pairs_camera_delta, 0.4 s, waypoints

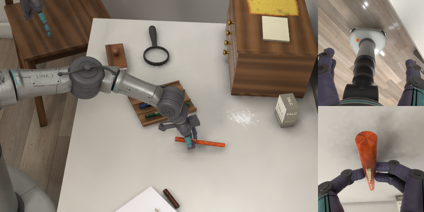R 95 99 1456, 38 64 67, 2 -73 68, 9, tips 0 -11 84, 8 9 84, -8 9 85. L -336 -226 1474, -3 68 73, 68 55 -48, 83, tips 0 50 96, 8 -49 97, -8 -49 97. Camera 1156, 3 -68 -73

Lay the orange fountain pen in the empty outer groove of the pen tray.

R: position x=-42 y=-77 z=+22 rotation rx=+0.0 ry=-6.6 rz=-6.4 grip=-9 thumb thumb_x=+0 thumb_y=+5 thumb_z=-3 index index_x=+0 index_y=-3 index_z=-1 middle middle_x=+0 middle_y=-5 middle_z=-2 | L: position x=+0 y=+0 z=+0
